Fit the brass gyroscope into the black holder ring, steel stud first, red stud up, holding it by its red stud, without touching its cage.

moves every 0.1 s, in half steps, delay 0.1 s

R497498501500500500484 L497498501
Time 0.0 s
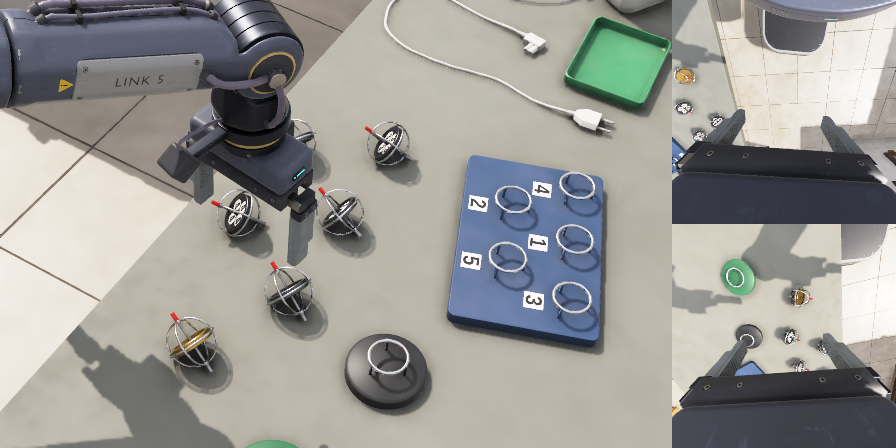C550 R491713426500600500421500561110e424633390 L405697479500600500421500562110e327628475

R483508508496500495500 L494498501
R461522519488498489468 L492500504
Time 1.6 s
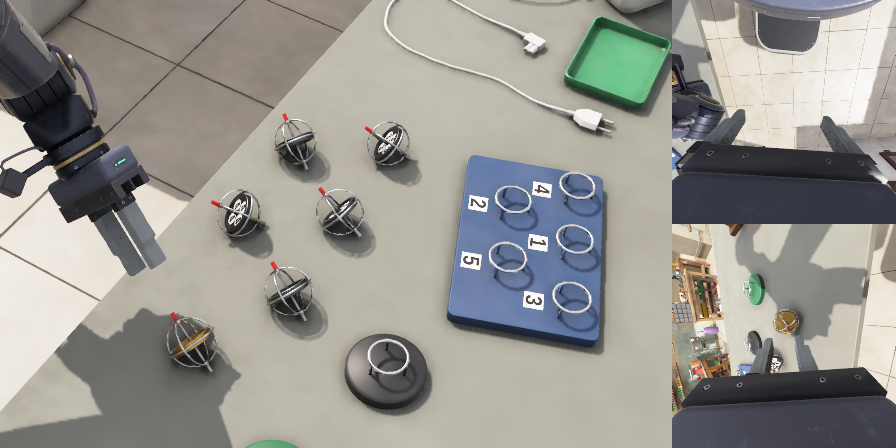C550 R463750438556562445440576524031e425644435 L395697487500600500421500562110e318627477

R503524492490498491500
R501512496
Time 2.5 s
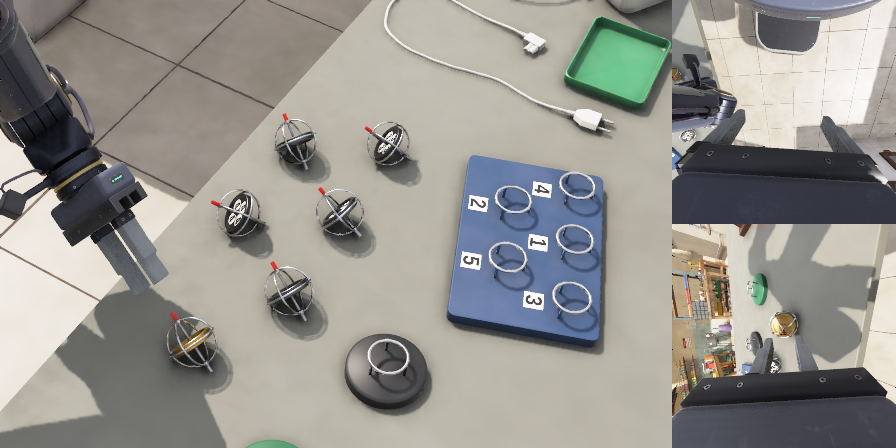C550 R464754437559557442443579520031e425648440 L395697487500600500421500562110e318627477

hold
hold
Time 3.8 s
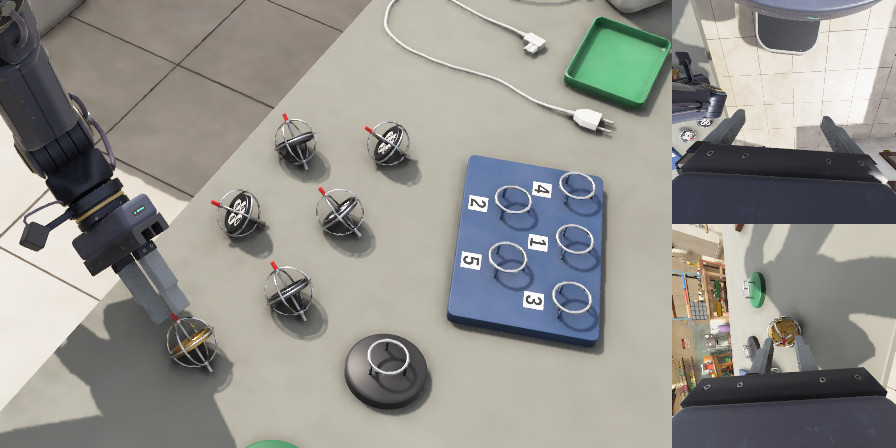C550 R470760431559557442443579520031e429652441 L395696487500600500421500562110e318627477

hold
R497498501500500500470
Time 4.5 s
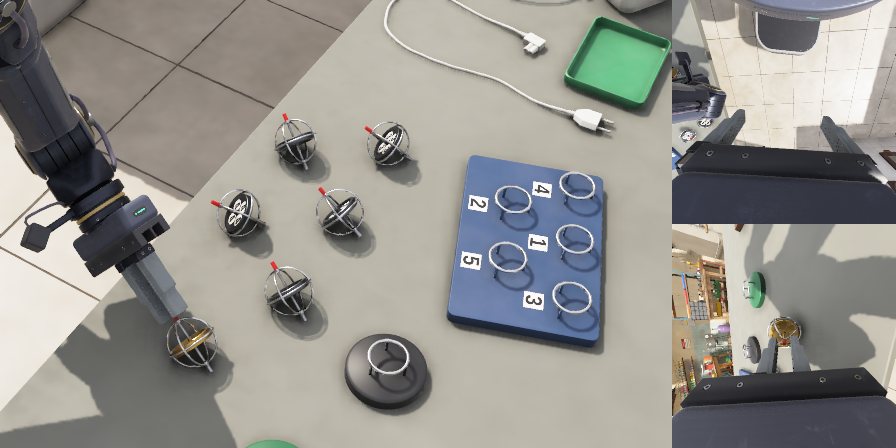C550 R470760431559557442443579520005e429652441 L395696487500600500421500562110e318627477

hold
hold
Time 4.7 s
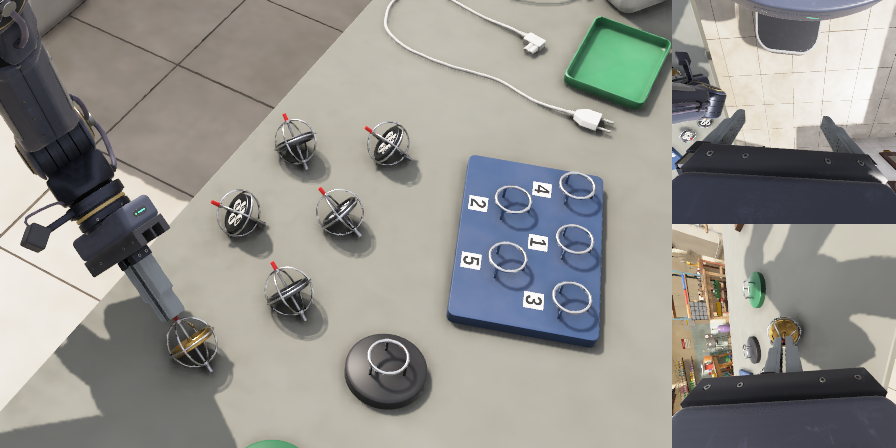C550 R470760431559557442443579520004e429652441 L395696487500600500421500562110e318627477

R498498499
R499486497
R499472497502500504500
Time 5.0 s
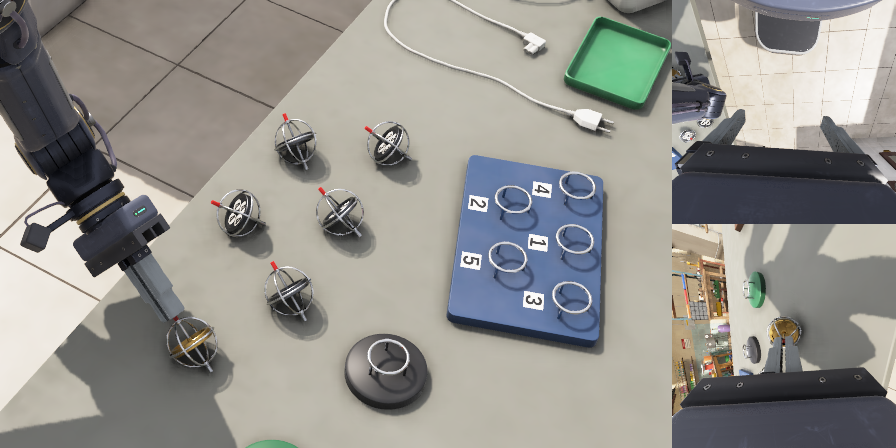C550 R471759431559557442443579520004e429651440 L395697487500600500421500562110e318627477

R502460497509500508500
R505454496514500515500
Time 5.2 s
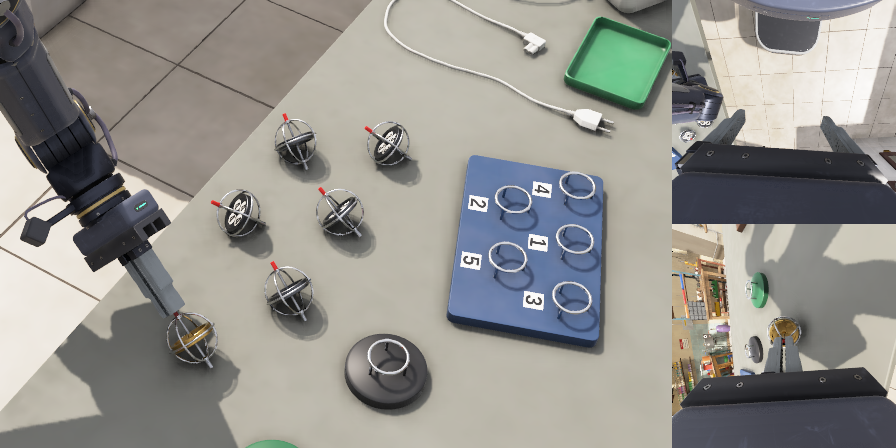C550 R471755431557560444440577522004e428647436 L395697487500600500421500562110e318627477

R508452496520502521500
R509454494520502521500
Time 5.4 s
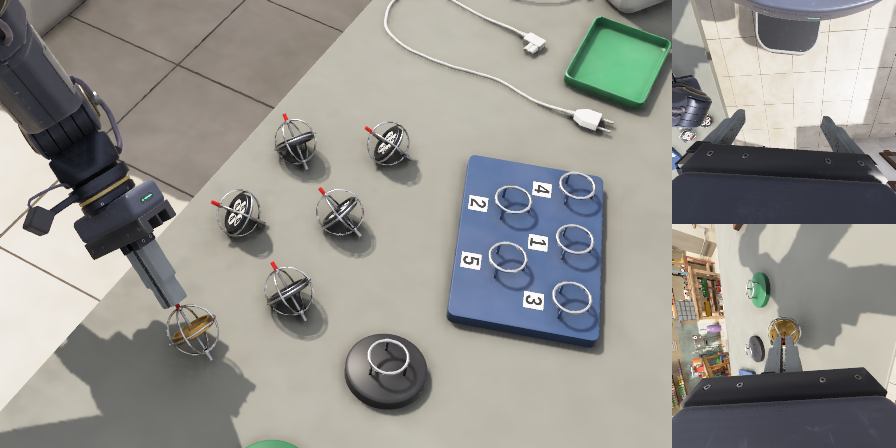C550 R472751431552568448435571527004e428642426 L395696487500600500421500562110e318627477

R511458495519500518500
R509468494515500513500
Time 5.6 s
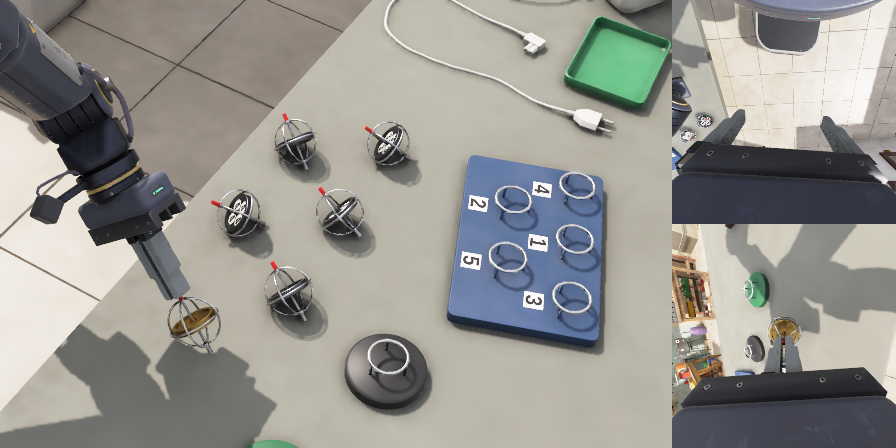C550 R473746430547575453431564532004e427638417 L395696487500600500421500562110e318627477

R505480496509500508500
hold
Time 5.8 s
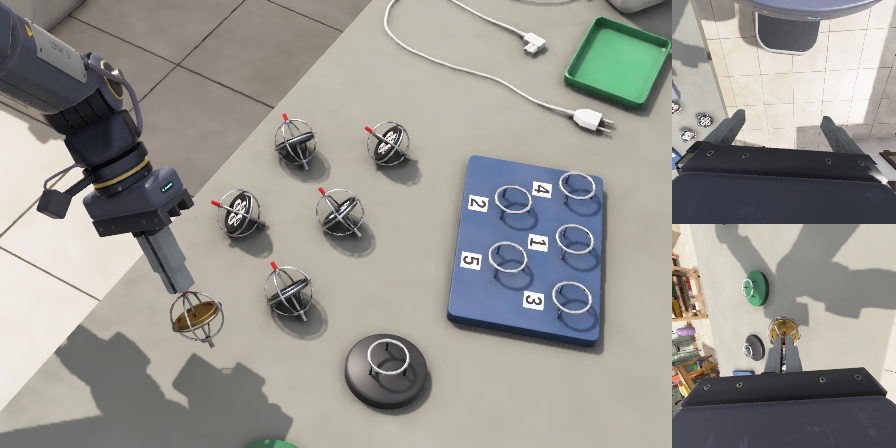C550 R474744430544578456428560535004e426636413 L395696487500600500421500562110e318627477

R499498502
hold
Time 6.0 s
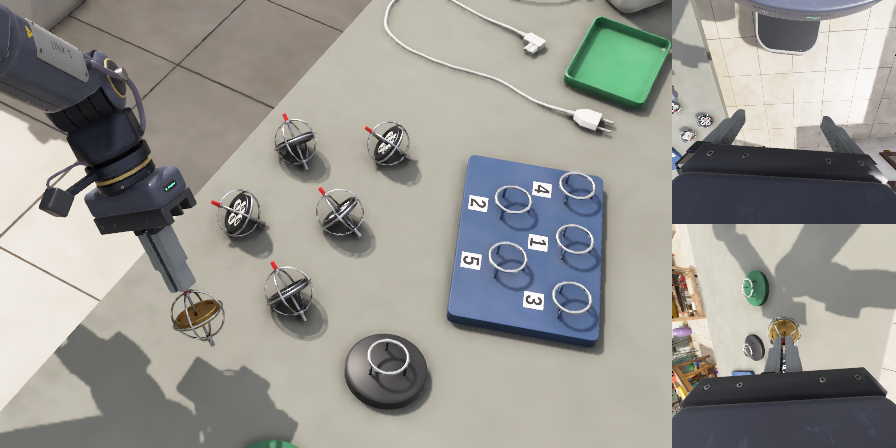C550 R474744430544578456428560535004e426636413 L395697487500600500421500562110e318627477

R500496500502500501500
R515488496507500507500
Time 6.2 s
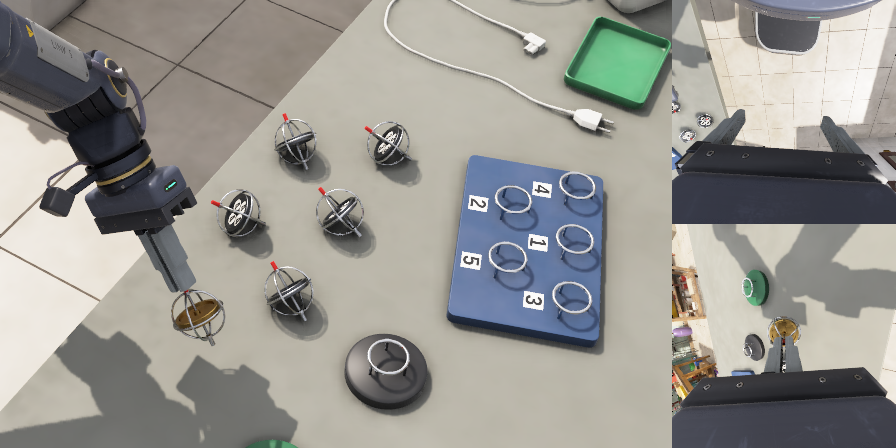C550 R474744430544578456428560535004e426636413 L395697487500600500421500562110e318627477

R533480494514500515500
R560476490519500518500
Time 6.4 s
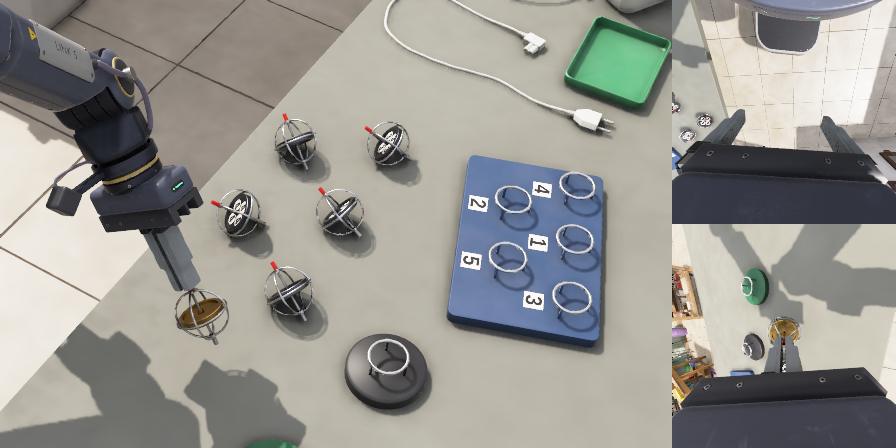C550 R477742429540583460425554538004e426635408 L395696487500600500421500562110e318627477

R580474489521500519500
R591478487521500519500
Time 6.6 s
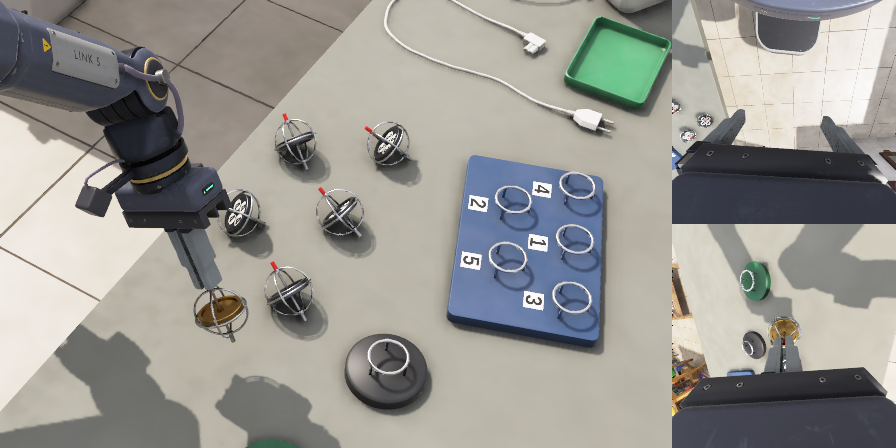C550 R485740428534588466421546541004e428636404 L395696487500600500421500562110e318627477

R598480487521500519500
R598486487519500518500
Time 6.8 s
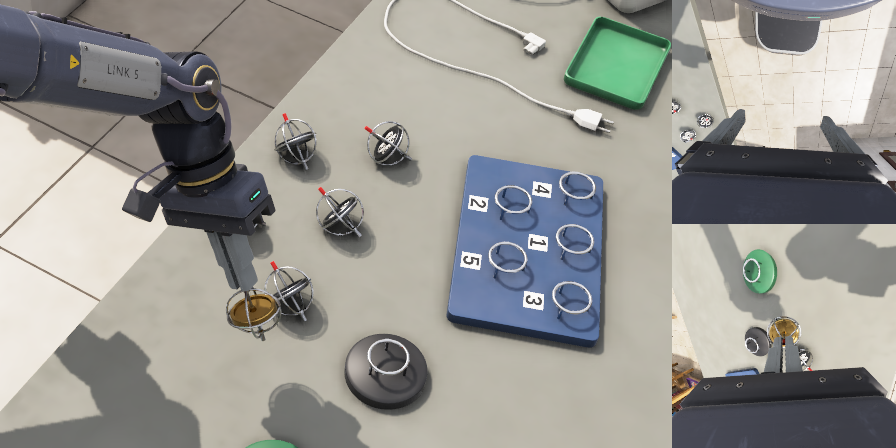C550 R495738427527592473419537545004e431638402 L395697487500600500421500562110e318627477

R595488487518498517500
R595494487518498517500
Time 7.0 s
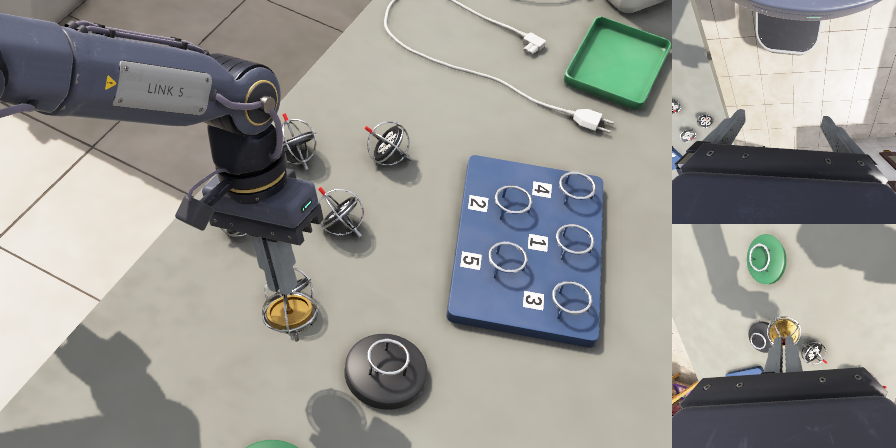C550 R505737426521596479416528547004e436641401 L395697487500600500421500562110e318627477

R595496487519500518500
R593502488521500519500
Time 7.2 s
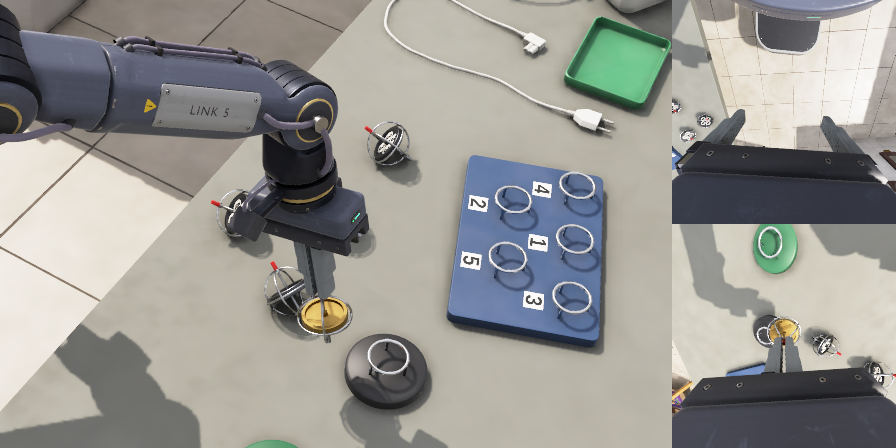C550 R515737424514598485415519549004e443647401 L395697487500600500421500562110e318627477

R585506488522500517500
R563510489519500515500
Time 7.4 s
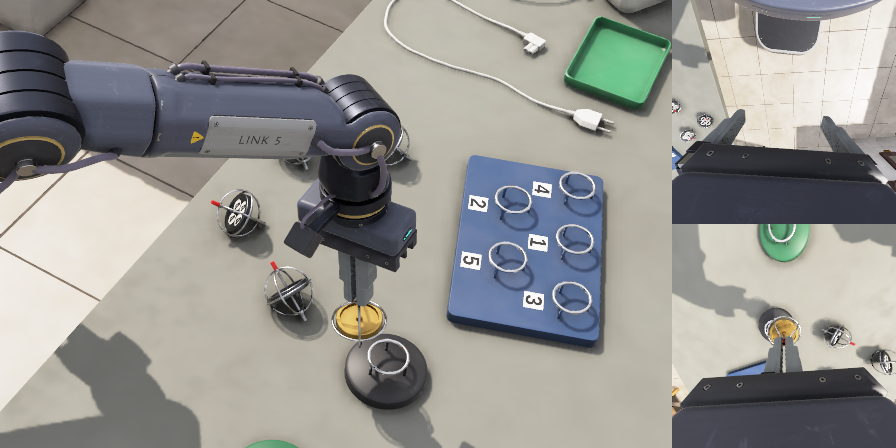C550 R525738423507600493414509550004e451655401 L395697487500600500421500562110e318627477

R542512492514500512500 L496498499
R519508496508500506500
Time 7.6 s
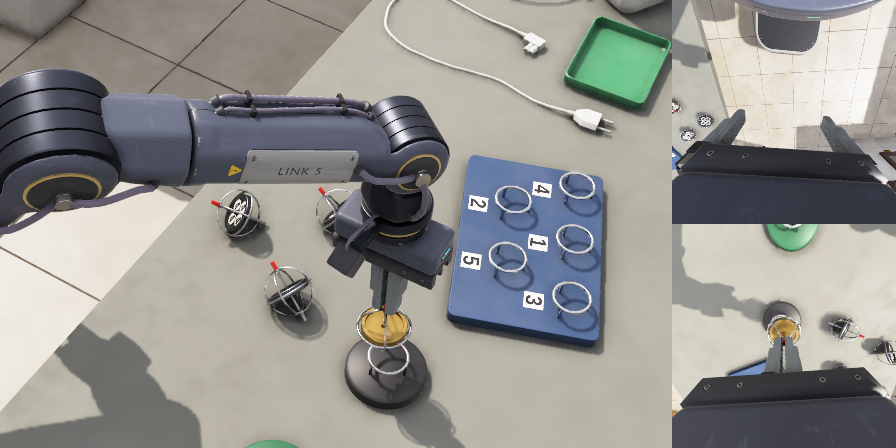C550 R530740422502600499413502550004e456662400 L395696487500600500421500562110e318627477

R506504499
hold
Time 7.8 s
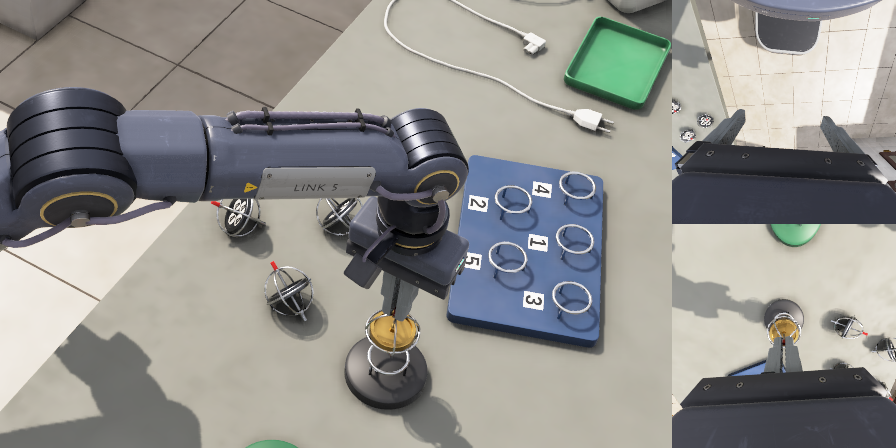C550 R531741422501600500413500550004e457664400 L395696487500600500421500562110e317627477

hold
R498498499
hold
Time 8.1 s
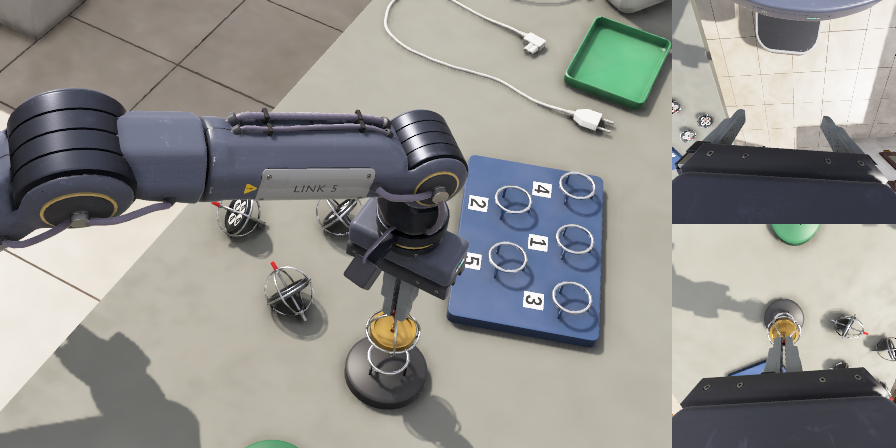C550 R531741422501600500413501550004e457664400 L395696487500600500421500562110e317627477

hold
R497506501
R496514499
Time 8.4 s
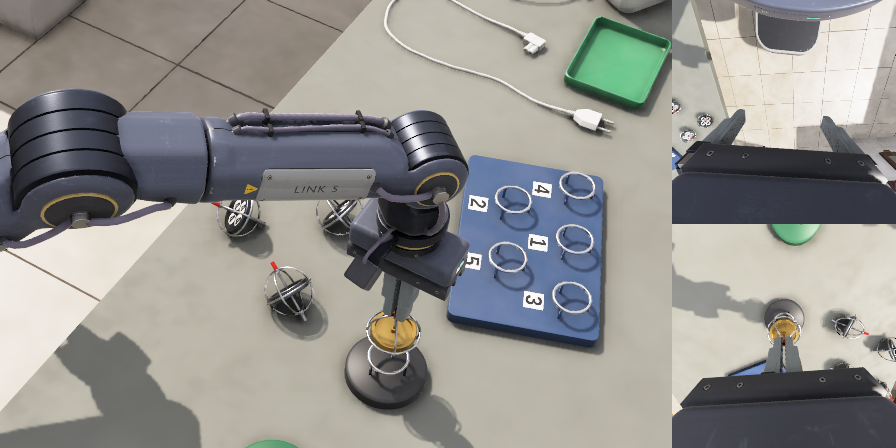C550 R531741422501600500413501550004e457664400 L395696487500600500421500562110e318627477

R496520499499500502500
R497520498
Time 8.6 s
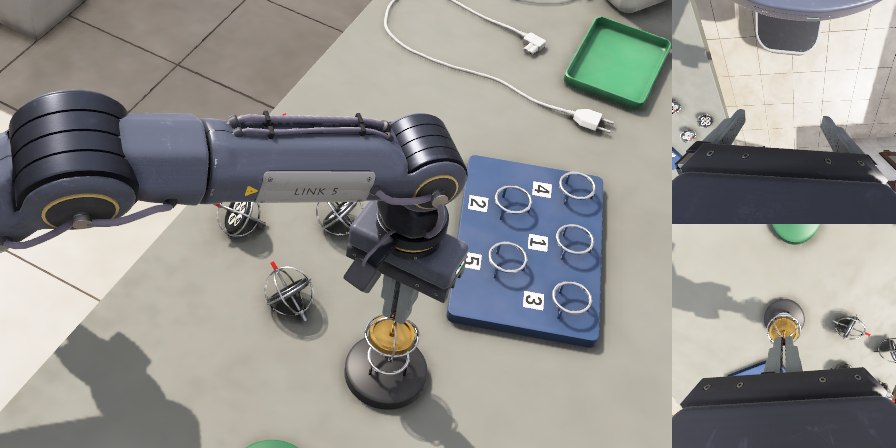C550 R531743422501600500413501550004e457665400 L395696487500600500421500562110e318627477

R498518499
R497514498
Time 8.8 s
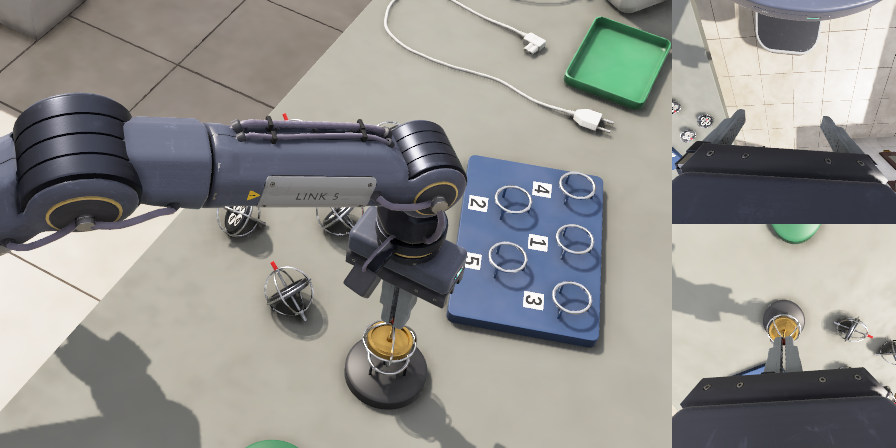C550 R531746422500600500413500550004e458666400 L395696487500600500421500562110e318627477

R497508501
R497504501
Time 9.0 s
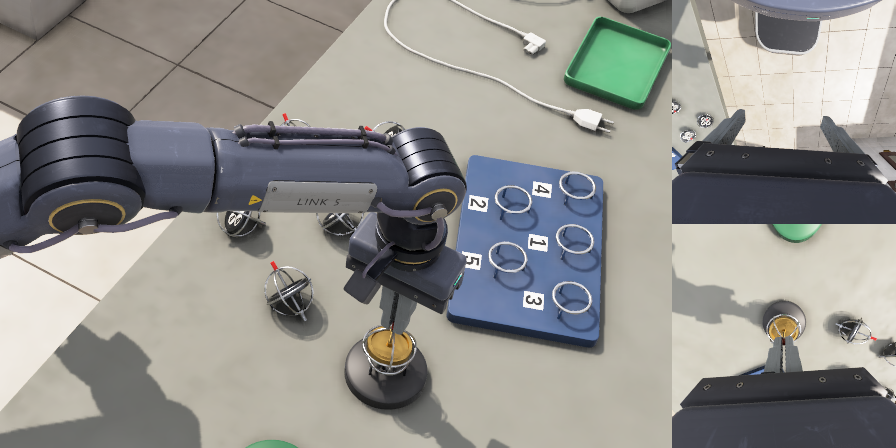C550 R531747422500600500413500550004e458666400 L395696487500600500421500562110e318627477

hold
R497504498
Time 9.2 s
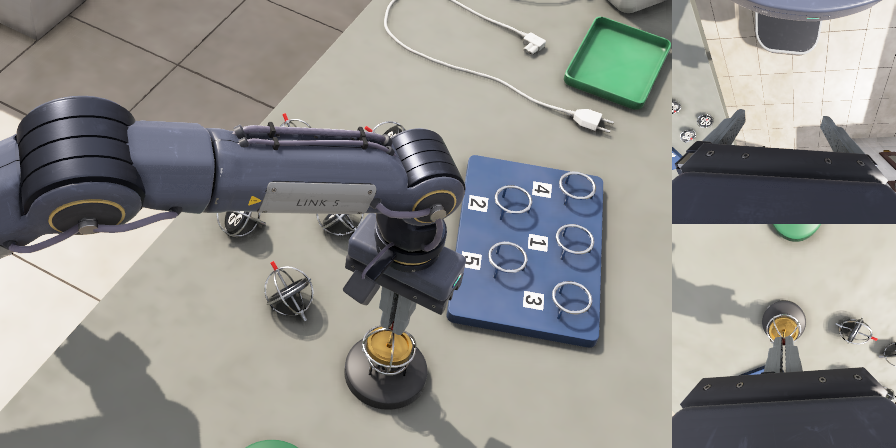C550 R531747422500600500413500550004e458666400 L395696487500600500421500561110e318627477

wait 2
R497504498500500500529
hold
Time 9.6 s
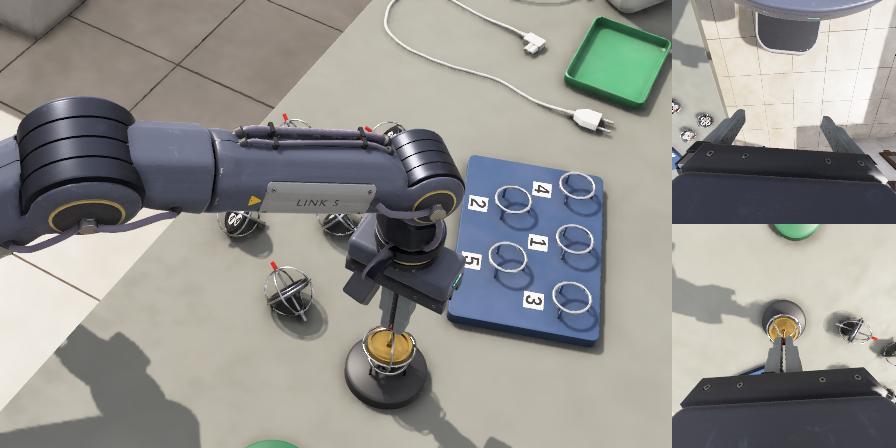C550 R531747422501600500413500550004e458666400 L395696487500600500421500562110e318627477

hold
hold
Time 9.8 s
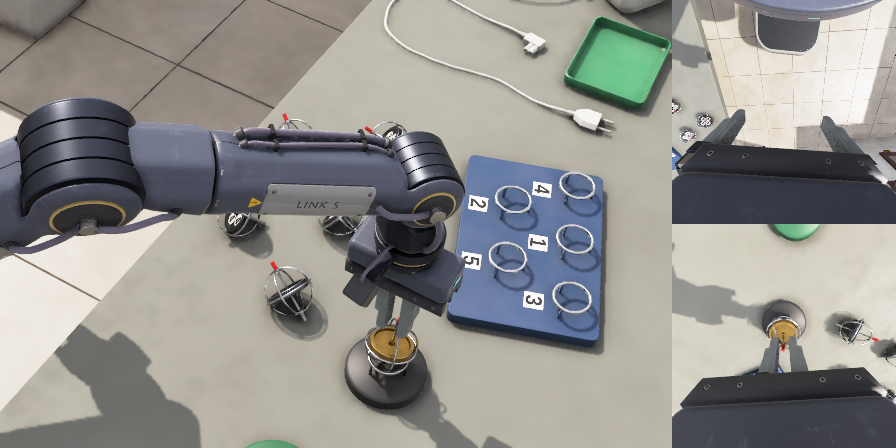C550 R531748422500600500413500550028e458667400 L395697487500600500421500562110e318627477

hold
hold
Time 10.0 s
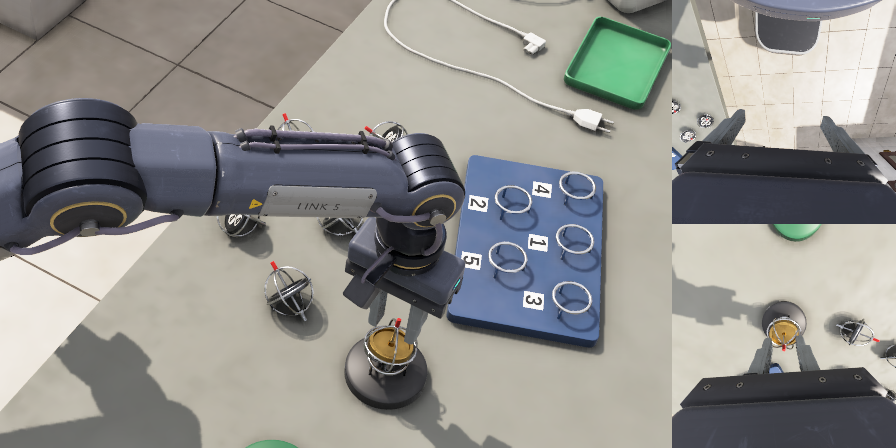C550 R531748422500600500413500550033e458666400 L395696487500600500421500562110e318627477

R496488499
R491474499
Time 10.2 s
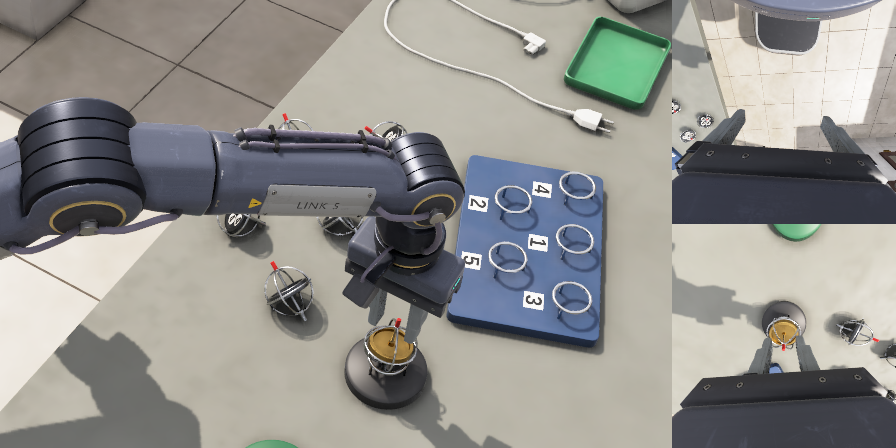C550 R531748422500600500413500550033e458666400 L395696487500600500421500562110e318627477

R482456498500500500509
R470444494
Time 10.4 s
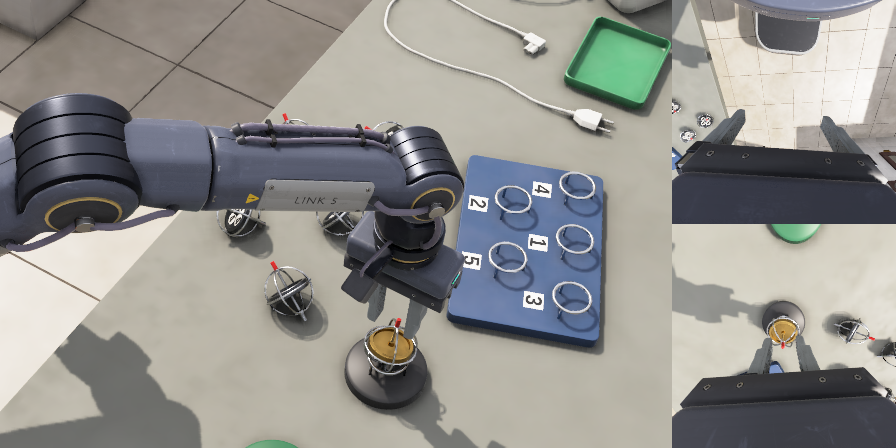C550 R529744422500600500413500550033e457663400 L395696487500600500421500562110e317627477

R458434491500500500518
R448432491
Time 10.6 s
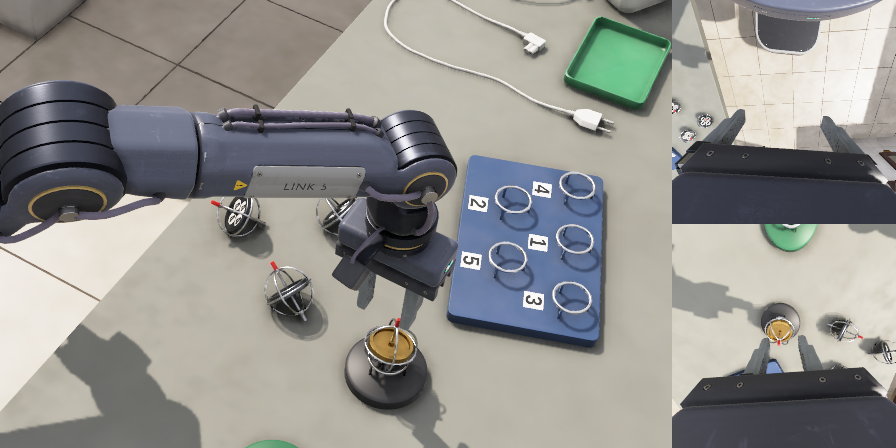C550 R526737421501600500413500550051e453658398 L395696487500600500421500562110e318627477

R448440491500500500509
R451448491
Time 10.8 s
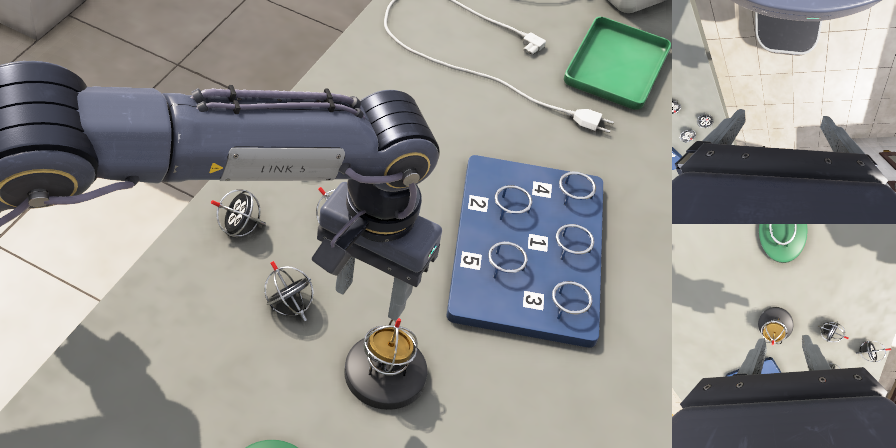C550 R520731420501600500413501550060e448652396 L395696487500600500421500562110e318627477

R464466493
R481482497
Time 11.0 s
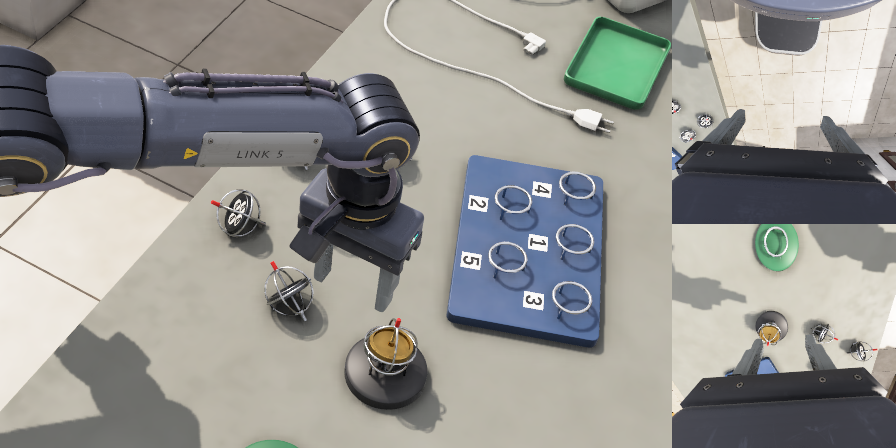C550 R516727419501600500413501550060e444648394 L395696487500600500421500562110e318627477

hold
hold
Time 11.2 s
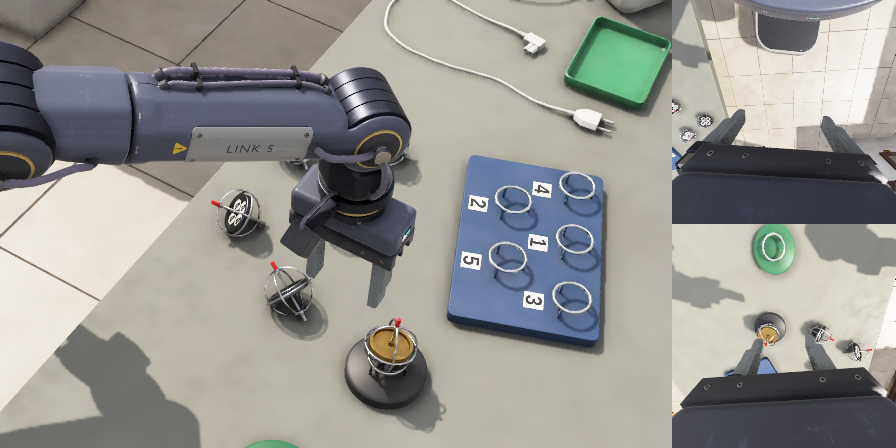C550 R516727419501600500413501550060e444647394 L395696487500600500421500562110e318627477

hold
R519498511496500502485
R541500521494500506471
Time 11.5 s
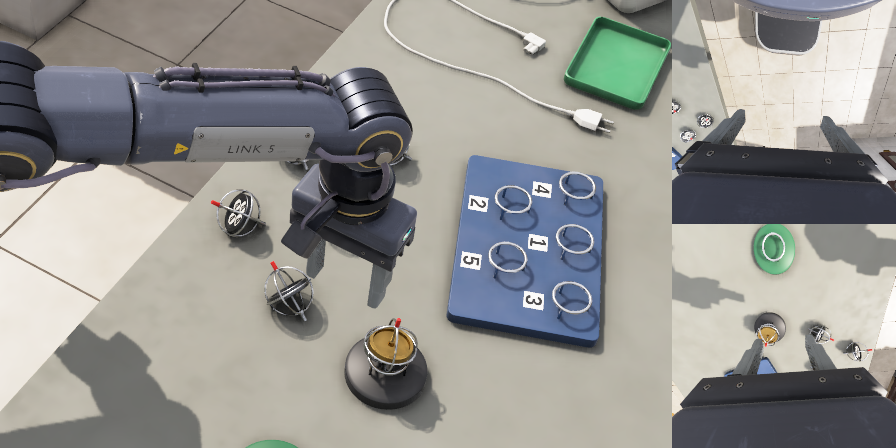C550 R516727419500600500413500550060e445649395 L395696487500600500421500562110e318627477

R555520525493500507500
R558540522492500509500
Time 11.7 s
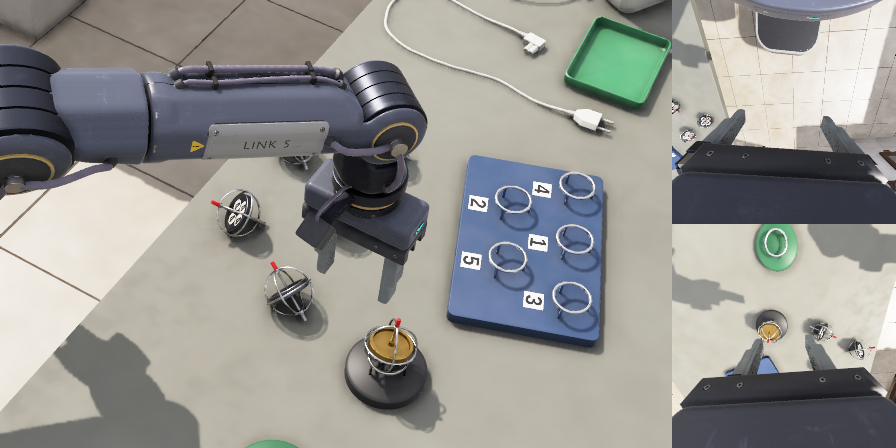C550 R522727422498600497413499550055e452656400 L395696487500600500421500562110e318627477

R547554517493500507500
R537560513494500506500
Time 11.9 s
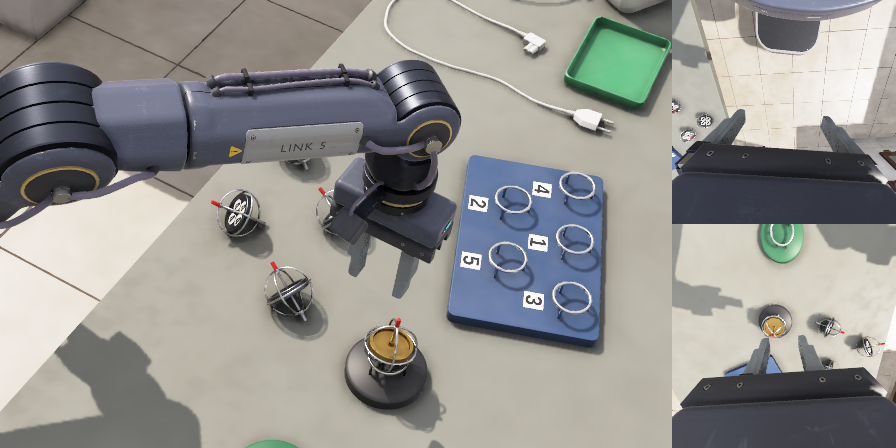C550 R528732424494600494413498550031e458666405 L395696487500600500421500562110e318627477

R525552505
R515540503497500501500
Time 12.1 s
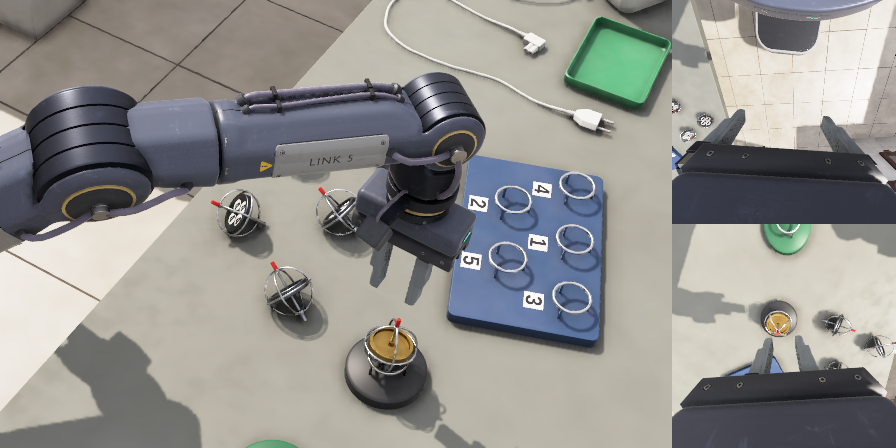C550 R531738425492599493413497550031e461674408 L395696487500600500421500562110e317627477

R507522500
R502508501
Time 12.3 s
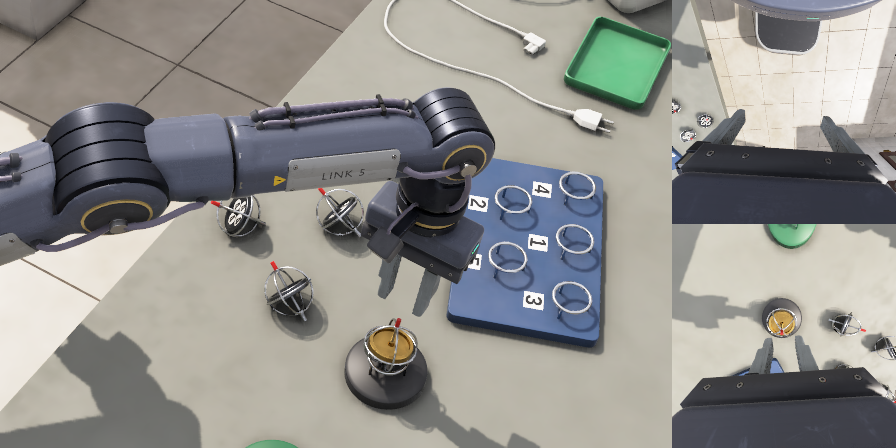C550 R533742426492599492414497550031e462677409 L395696487500600500421500562110e317627477

R500500500
hold
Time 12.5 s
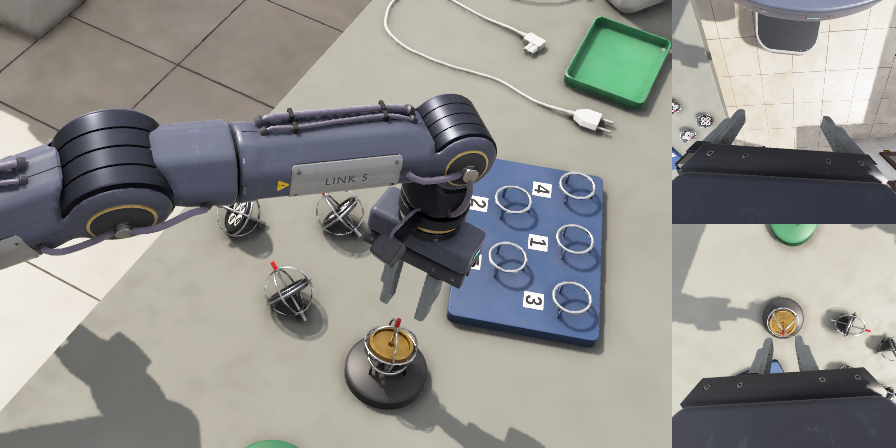C550 R533743426492599492414497550031e463677409 L395696487500600500421500562110e317627477

R497498501
hold
